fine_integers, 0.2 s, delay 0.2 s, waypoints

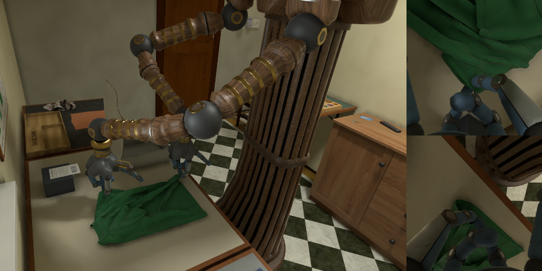R 391 10 820, 0 -1 -100, -14 99 -1, 0, tips 0 -8 178, 146 0 157, 0 11 179, 26 0 113. L 725 48 822, 1 0 -100, -14 99 0, 1, tips 0 7 176, 146 0 157, 0 -14 180, 26 0 113. Base. Camera 759 968 1568, -38 -80 -47, -92 38 9
39053,1027,82048,2204,-31306,115,0,0,-819,17764,14628,1,15727,-7,1141,17875,2578,2,11344,72528,4806,82238,-2245,31270,41,77,0,659,17631,14553,0,15740,-9,-1378,17952,2584,0,11348,0,0,0

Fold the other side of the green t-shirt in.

38923,1601,83254,2289,-31336,211,0,0,-182,17296,14547,2,15791,-2,273,17427,2536,2,11283,72443,5207,83164,-2149,31350,-25,0,0,237,17391,14542,0,15749,-9,-324,17355,2545,0,11289,32,35,0
